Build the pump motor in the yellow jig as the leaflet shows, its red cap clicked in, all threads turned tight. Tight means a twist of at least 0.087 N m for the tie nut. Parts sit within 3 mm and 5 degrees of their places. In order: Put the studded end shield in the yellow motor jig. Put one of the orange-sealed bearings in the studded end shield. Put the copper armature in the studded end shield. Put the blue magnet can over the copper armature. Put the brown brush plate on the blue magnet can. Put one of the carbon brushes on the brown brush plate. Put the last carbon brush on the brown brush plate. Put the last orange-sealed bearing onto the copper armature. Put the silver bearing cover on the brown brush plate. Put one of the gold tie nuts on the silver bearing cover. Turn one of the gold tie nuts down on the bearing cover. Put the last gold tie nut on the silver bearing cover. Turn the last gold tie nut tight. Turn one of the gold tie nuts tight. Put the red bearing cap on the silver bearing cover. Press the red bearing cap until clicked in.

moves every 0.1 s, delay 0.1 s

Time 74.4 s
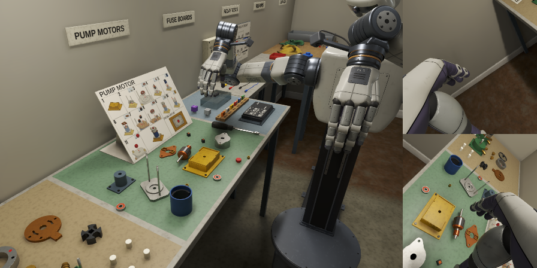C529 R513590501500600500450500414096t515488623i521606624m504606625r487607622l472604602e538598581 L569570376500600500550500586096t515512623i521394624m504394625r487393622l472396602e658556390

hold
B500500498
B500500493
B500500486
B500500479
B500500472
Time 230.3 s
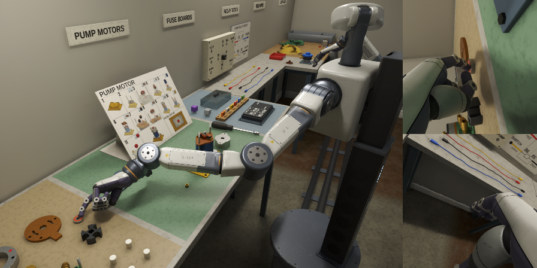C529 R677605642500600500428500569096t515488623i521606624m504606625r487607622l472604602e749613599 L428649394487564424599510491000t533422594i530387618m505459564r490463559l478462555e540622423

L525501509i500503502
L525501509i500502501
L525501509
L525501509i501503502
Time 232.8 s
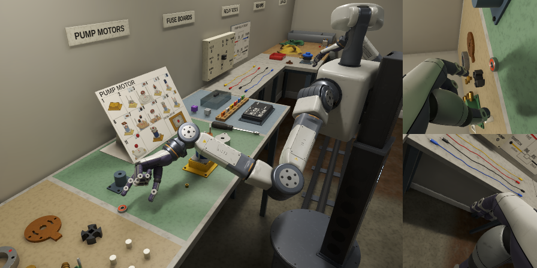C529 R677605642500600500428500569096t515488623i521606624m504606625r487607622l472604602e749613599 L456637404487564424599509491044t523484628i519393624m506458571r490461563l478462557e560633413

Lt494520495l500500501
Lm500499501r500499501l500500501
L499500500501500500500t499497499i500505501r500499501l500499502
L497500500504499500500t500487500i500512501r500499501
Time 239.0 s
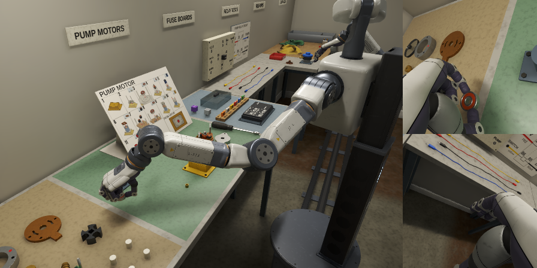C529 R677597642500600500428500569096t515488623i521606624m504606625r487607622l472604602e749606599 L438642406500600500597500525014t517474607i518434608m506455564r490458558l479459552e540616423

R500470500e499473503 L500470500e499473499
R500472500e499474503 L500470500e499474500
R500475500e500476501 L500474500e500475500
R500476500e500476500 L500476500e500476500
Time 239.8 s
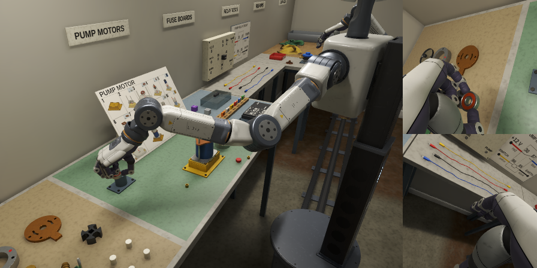C529 R677577642500600500428500569096t515488623i521606624m504606625r487607622l472604602e748587600 L438622406500600500597500525014t517474607i518434608m506455564r490458558l479459552e540597423

R500476500e500476500 L500475500e500476500
R500477500e500477499 L500477500e500476500
R500476500e500476499 L500477500e500476500
R500475500e500475500 L500475500e500475500
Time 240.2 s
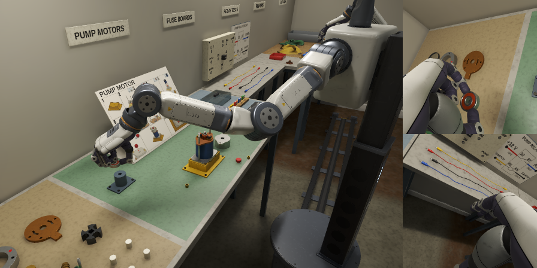C529 R677568642500600500428500569096t515488623i521606624m504606625r487607622l472604602e748577600 L438613406500600500597500525014t517474607i518434608m506455564r490458558l479459552e540587423

R500475500e500475500 L500475500e500476500
R500475500e500476500 L500475500e500475500
R501475500e500475500 L501475500e500475500
R500475500e500475499 L500475500e500474500
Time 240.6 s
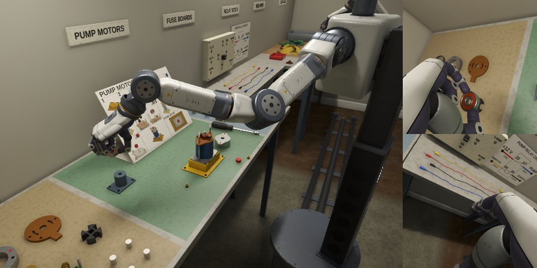C529 R677558642500600500428500569096t515488623i521606624m504606625r487607622l472604602e748568600 L438603406500600500597500525014t517474607i518434608m506455564r490458558l479459552e540578423

R500474500e500474500 L500474500e500474500
R500475500e500474500 L500475500e500474500
R500475500e500475500 L500474500e500475500
R500476500e500476500 L500475500e500475500
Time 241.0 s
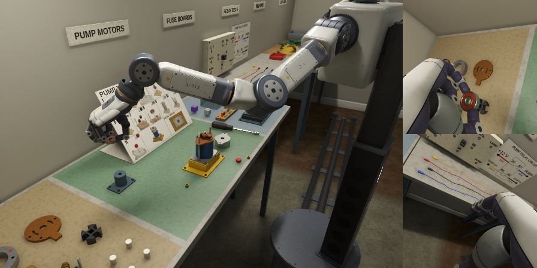C529 R677549642500600500428500569096t515488623i521606624m504606625r487607622l472604602e748558600 L438594406500600500597500525014t517474607i518434608m506455564r490458558l479459552e540568423

R500476500e500475500 L500475500e500475500
R500476500e500475499 L500476500e500475500
R500475500e501475499 L500475500e500475500
R500475500e500475500 L500476500e500476500
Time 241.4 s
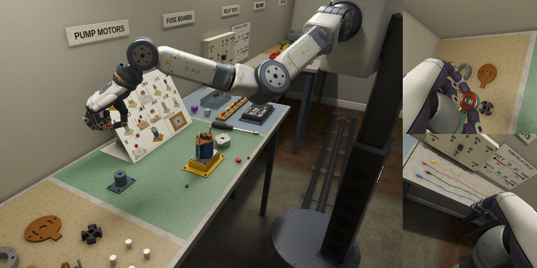C529 R677539642500600500428500569096t515488623i521606624m504606625r487607622l472604602e748549600 L438584406500600500597500525014t517474607i518434608m506455564r490458558l479459552e540559423

R500478500e501477499 L500477500e500477500
R500483500e501480497 L500483501e501480500
R500488500e501485496 L500487500e501484500
R500492500e501490498 L500492500e501490501
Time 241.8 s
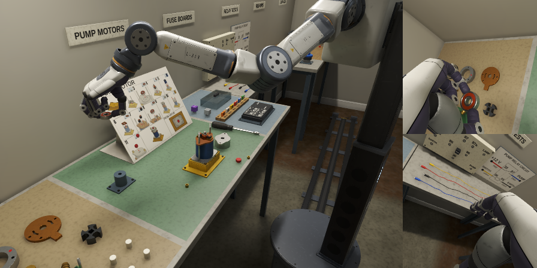C529 R677532642500600500428500569096t515488623i521606624m504606625r487607622l472604602e749540599 L438576406500600500597500525014t517474607i518434608m506455564r490458558l479459552e540550423

hold
hold
hold
L507501507500504500500
L514503514500510500500
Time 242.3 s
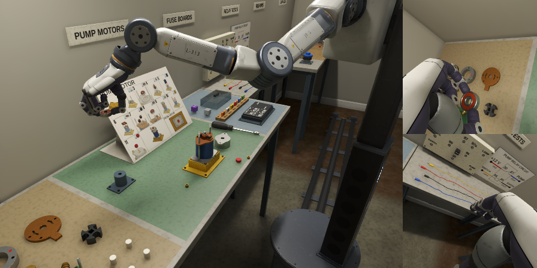C529 R677530642500600500428500569096t515488623i521606624m504606625r487607622l472604602e749538599 L438575406500600500597500525014t517474607i518434608m506455564r490458558l479459552e540548423

R501499500 L522507522500515500500
L526508525500519500500
L528509527500520499500
L529510528500521499500
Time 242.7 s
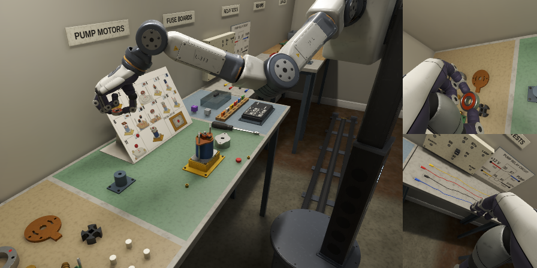C529 R677530642500600500428500569096t515488623i521606624m504606625r487607622l472604602e749538599 L445577413499600500600501509014t517474607i518434608m506455564r490458558l479459552e546556422

L529509529500521500500
L529510529501521500500
L528509529501521499500
L528510529501521499500
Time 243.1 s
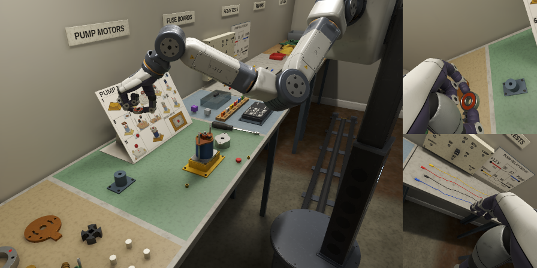C529 R677530642500600500428500569096t515488623i521606624m504606625r487607622l472604602e749538599 L456581423499600500598501482014t517474607i518434608m506455564r490458558l479459552e554565422

L528510529500521499500
L529510529500521500500
L529509529500521500500
L529510530501521499500
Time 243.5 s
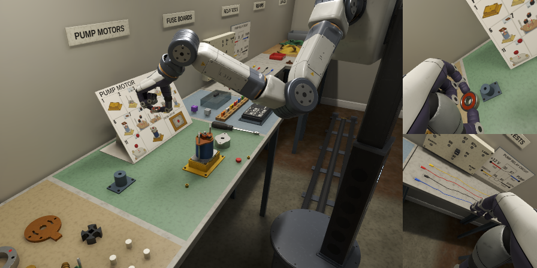C529 R677530642500600500428500569096t515488623i521606624m504606625r487607622l472604602e749538599 L467585434500600499590500456014t517474607i518434608m506455564r490458558l479459552e561570422

L528510529501521499500
L527512528501521499500
L527514527500521500500
L526517526500521499500
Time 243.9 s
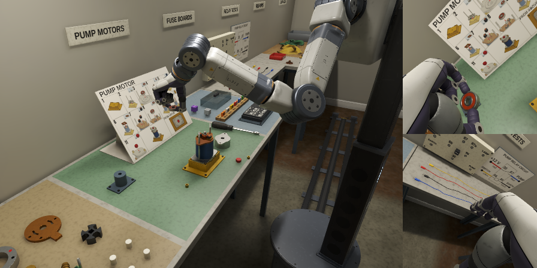C529 R677530642500600500428500569096t515488623i521606624m504606625r487607622l472604602e749538599 L478589445500600500574500433014t517474607i518434608m506455564r490458558l479459552e567575423

L525520525500521500500
L524523524501521500500
L523525523501521500500
L523526523500521499500
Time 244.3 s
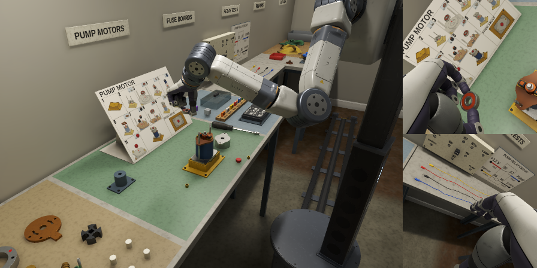C529 R677530642500600500428500569096t515488623i521606624m504606625r487607622l472604602e749538599 L487596455500600499553500415014t517474607i518434608m506455564r490458558l479459552e572578423

L522527523500521499500
L522527522500520499500
L522528522501520500500
L521529520500519500500
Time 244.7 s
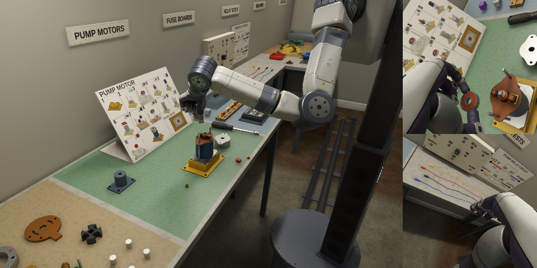C529 R677530642500600500428500569096t515488623i521606624m504606625r487607622l472604602e749538599 L496606463501600499528499404014t517474607i518434608m506455564r490458558l479459552e575580424

L514529514500513500500
L507526507500507500500
L502517502
hold
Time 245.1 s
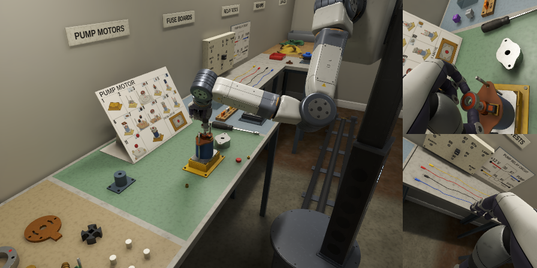C529 R677530642500600500428500569096t515488623i521606624m504606625r487607622l472604602e749538599 L502617469500600499510499401014t517474607i518434608m506455564r490458558l479459552e578582426

hold
hold
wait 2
L499502499
L498503498
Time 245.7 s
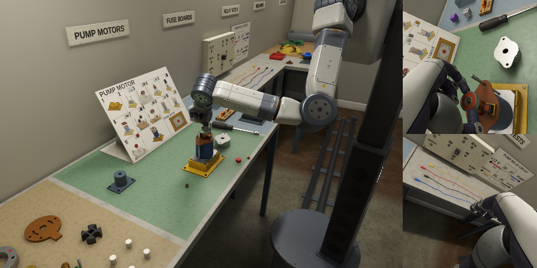C529 R677530642500600500428500569096t515488623i521606624m504606625r487607622l472604602e749538599 L502619469500600500510500400014t517474607i518434608m506455564r490458558l479459552e578582426

L498504499
hold
hold
L500501500
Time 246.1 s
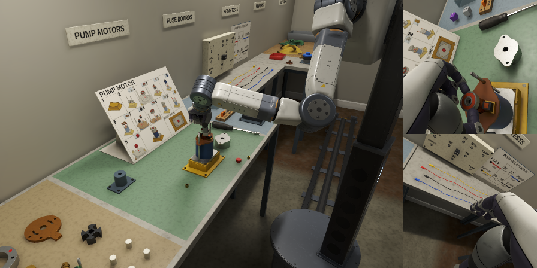C529 R677530642500600500428500569096t515488623i521606624m504606625r487607622l472604602e749538599 L501620469500600500510500400014t517474607i518434608m506455564r490458558l479459552e578582426

L500501499
hold
L501500500
hold
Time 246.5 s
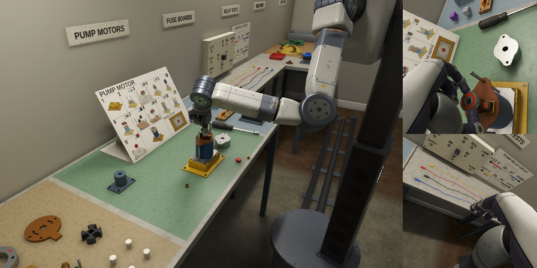C529 R677530642500600500428500569096t515488623i521606624m504606625r487607622l472604602e749538599 L501620468500600500510500400014t517474607i518434608m506455564r490458558l479459552e578582426

L501501500
L500502500
L500503500
L499503500
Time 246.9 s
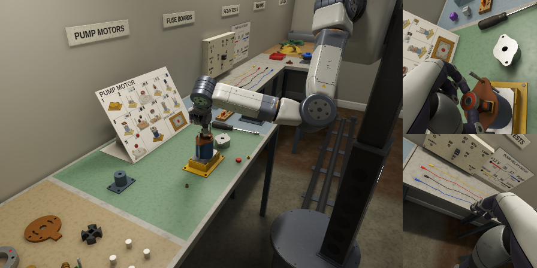C529 R677530642500600500428500569096t515488623i521606624m504606625r487607622l472604602e749538599 L502620468500600500510500400014t517474607i518434608m506455564r490458558l479459552e578582426

hold
L500502500
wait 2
Lt500499500i501503499
Lt500500501i500501500
Lt500502500i500498500
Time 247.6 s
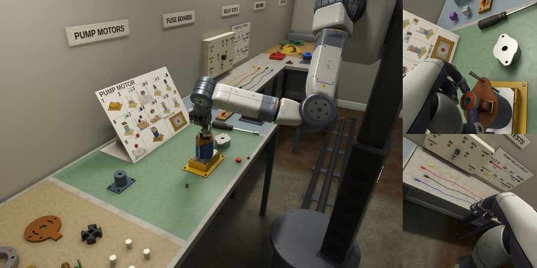C529 R677530642500600500428500569096t515488623i521606624m504606625r487607622l472604602e749538599 L501621469500600500510500400014t517474607i518434608m506455564r490458558l479459552e578583426

Lt499505501i499496500
Lt498509501i499491500m500501502r500500502l500500502
Lt499507500m500501505r500502503l500501502
Lt500503499i499495500m500501507r500501506l500502505
Lt500499499m500500506
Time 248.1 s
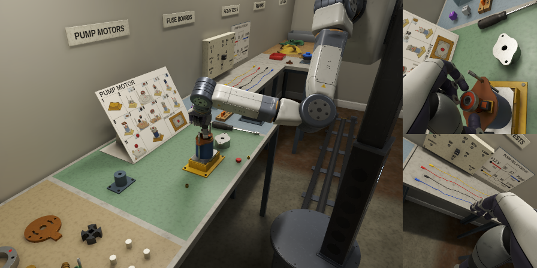C529 R677530642500600500428500569096t515488623i521606624m504606625r487607622l472604602e749538599 L501621469500600500510500400026t516482608i517426608m506456566r490459559l478459554e578583426

L500496500i500501499m500500505r500500504l501501504
L500489500
L500487500m500500502r500500502l501500502
L500491500
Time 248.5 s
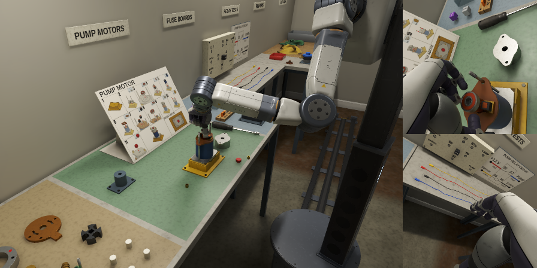C529 R677530642500600500428500569096t515488623i521606624m504606625r487607622l472604602e749538599 L501620469500600500510500400025t516481607i517425607m506457573r490460564l479461558e578582426

hold
hold
hold
Lt501495500i500506501
Lt502489500i501512501
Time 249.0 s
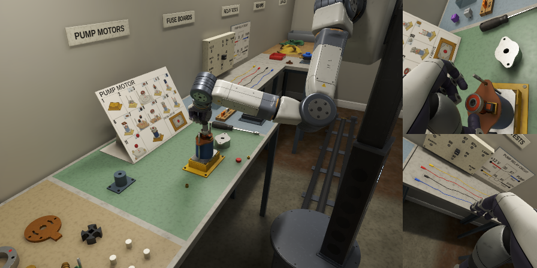C529 R677530642500600500428500569096t515488623i521606624m504606625r487607622l472604602e749538599 L502618469500600500510500400025t516481607i517426607m506457574r490460566l479461559e578582426

hold
Lt501492500i502512500
Lt500495500i501506500
Lt500496500i501505500
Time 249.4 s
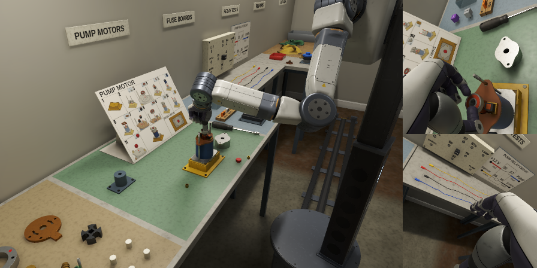C529 R677530642500600500428500569096t515488623i521606624m504606625r487607622l472604602e749538599 L502618469500600500510500400007t518469607i518439608m506457574r490460566l479461559e578582426

Lt500495499
Lt500499497i501508496m500500499r500500499l500500499
Lt500501500i500501500m500500501r500500501l500500501
Lt500499500i500501499m500500501l500500501
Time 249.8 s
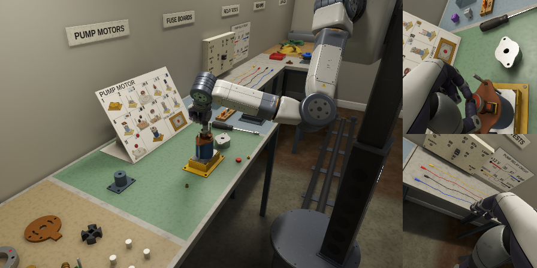C529 R677530642500600500428500569096t515488623i521606624m504606625r487607622l472604602e749538599 L501618469500600500510500400000t518465605i519445607m506457574r490460565l479461559e578582426

Lt501492497i501506497m500500499r500500499l500499499
L500502500502499500500t500497500i500498500m500499500r501500500l501500500
L499504500503499500500m499500500r501500500
L499506499504500500500m500500501r500500501l500500501
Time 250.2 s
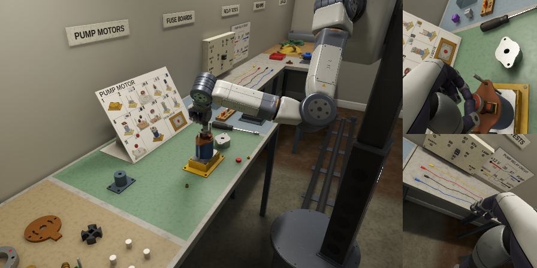C529 R677530642500600500428500569096t515488623i521606624m504606625r487607622l472604602e749538599 L501618469500600501510501401000t518461605i519446606m506456574r490460566l479461559e578582426

L499506499i499498501
L500506499502500500500
L500509500
L500511500t500502502
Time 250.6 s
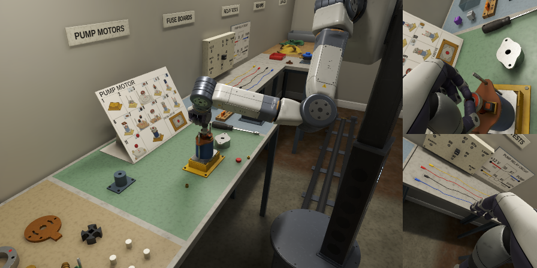C529 R678530642500600500428500569096t515488623i521606624m504606625r487607622l472604602e749538599 L501619469500600505510505401000t518462605i519443607m506456574r490460566l478461560e578583427

L500513500
L500514499t500502503i500499502
L500516499t500500501i500500501l501500499
L500518499t501497499i501503499m500500497r500500497l501500498
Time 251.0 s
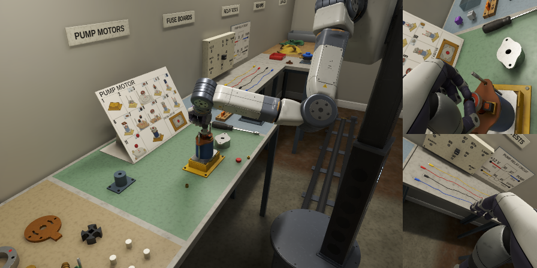C529 R678530642500600500428500569096t515488623i521606624m504606625r487607622l472604602e749538599 L501620469499600505510505401000t517462604i519443606m506456574r490460566l478461560e578583427

L500518499t501494498i501506497l501500497
L500517499t501494499i501507498m500500497r500500497
Lm500500497r500500497l501500497
Lm500500497r500500497
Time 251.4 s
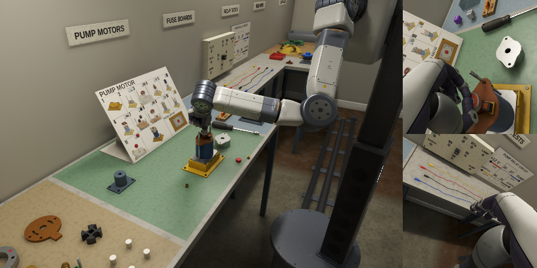C529 R678530642500600500428500569096t515488623i521606624m504606625r487607622l472604602e749538599 L501621469499600505510505401000t518458601i520446603m506456571r490460563l479461557e578583427

Lm500500497r500500497l500500498
Lt501497501i500504500m500500497r500500497l500500498
L500510498t501500502i500502501r500500499
L500501498t499510505i498492503m500500502r500500502l500500501
L500490498t499521506i497481504m500500506r500500504
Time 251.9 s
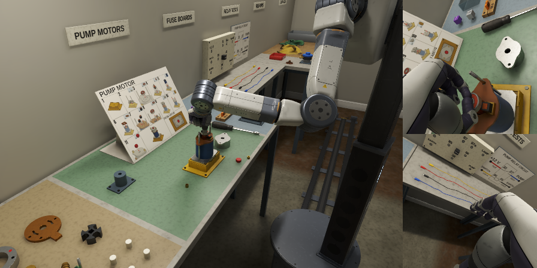C529 R678530642500600500428500569096t515488623i521606624m504606625r487607622l472604602e749538599 L501621469499600505510505401000t517458601i519446604m507456567r490460560l479461554e578583427

L499476499t498523506i497477504m500500505l500500505
L500468499t498520503m500499503
L501468500t499510500m500500502r500500502
L502478500t500504500r500500502
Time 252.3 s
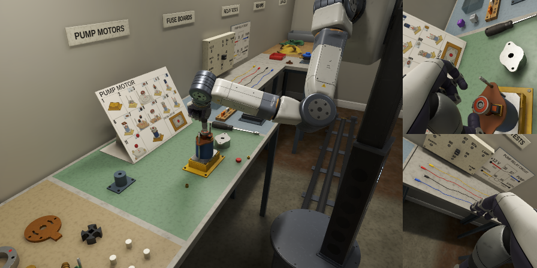C529 R677530642500600500428500569096t515488623i521606624m504606625r487607622l472604602e749538599 L501613468500600505510505401027t515482607i516424608m507456572r490460564l479461559e577582425

L500489501l500500501
Lr500500502
hold
hold
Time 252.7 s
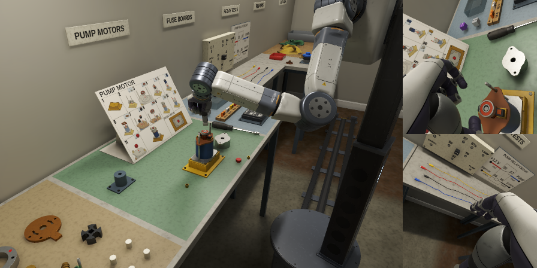C529 R677530642500600500428500569096t515488623i521606624m504606625r487607622l472604602e749538599 L501609469500600504510504401029t516484607i516423608m507457574r491460566l479461560e576580424

hold
Lt501501503i499497505m499500504
L500500500t502508512i500488514m499499521r499502511l501501504
Lt501519516i502478516m498471544r498492537l501500525
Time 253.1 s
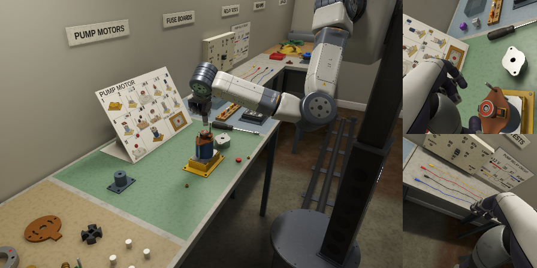C529 R678530642500600500428500569096t515488623i521606624m504606625r487607622l472604602e749538599 L501609469500600504510504401031t516484609i516421611m506457576r491460567l479461560e576580424

Lt498525512i504476510m498445546r497458554l497477546
Lt499520505i505485503m499446530r498432542l492443540
Lt499511500i504494500m500465510l492440520
Lt499504499i502499500m500482500r500472501l495458499
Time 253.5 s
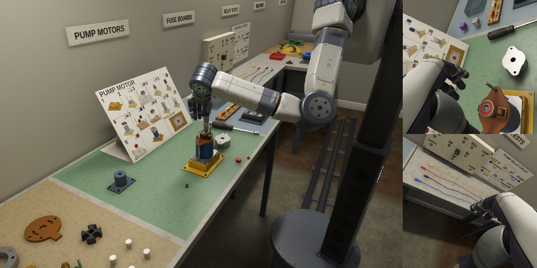C529 R677530642500600500428500569096t515488623i521606624m504606625r487607622l472604602e749538599 L501609469500600505510504401095t516510624i520395624m504406626r487413623l474426609e576580424

Lm500491499r500490498l499481494
hold
L502501503500498500500t500492501i500504501m500503499r500504500l501501501
L505502508499493500500r500505500l501504502
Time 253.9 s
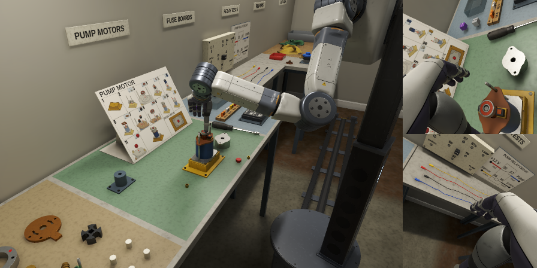C529 R677530642500600500428500569096t515488623i521606624m504606625r487607622l472604602e749538599 L501609469500600504510504401096t515512623i521394624m504394625r487394621l472397603e576580424

L509505515499488500500i500506501m500505500r500505500
L512506521499483500500i500505500m500506500r500503500l500502501
L514507524500481500500t500494501i500504500m500502500
L515508526499479500500t500500501m500503500
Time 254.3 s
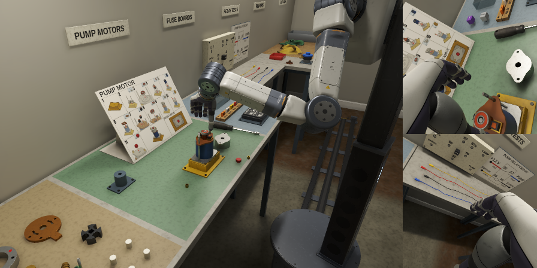C529 R677530642500600500428500569096t515488623i521606624m504606625r487607622l472604602e749538599 L504610474500600503527503404087t515503624i521402625m504401625r488401622l472401605e581583426

L515508526499479500500t500501500e527517519
L515508526499479499500e527517522
L515508525500480500500
L514509525500480500500
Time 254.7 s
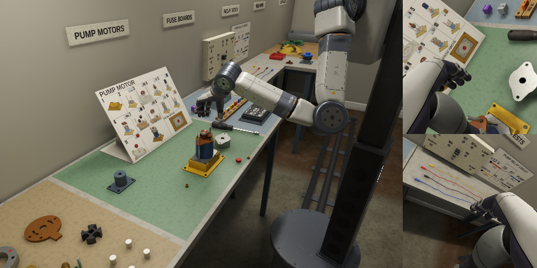C529 R677530642500600500428500569096t515488623i521606624m504606625r487607622l472604602e749538599 L510613484499600502552502415086t515503624i521403625m504402625r488402622l472402606e592590433

L514511524499480500500
L513512523499479499500
L512515521499479499500e523508520
L511517520500479500500e521505514
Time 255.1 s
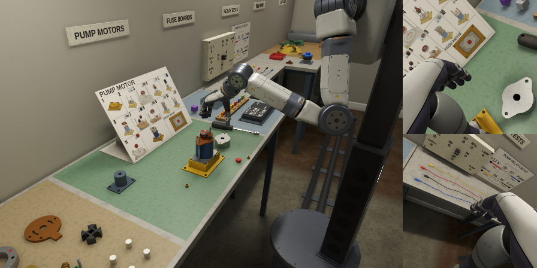C529 R677530642500600500428500569096t515488623i521606624m504606625r487607622l472604602e749538599 L515618493500600501573501432086t515504624i521403625m504402625r488402622l472402606e601595443

L511520519499480500500e520503511
L511522518500480500500e520504516
L510523517500480499500e517503515
L510526516500480499500e514502512
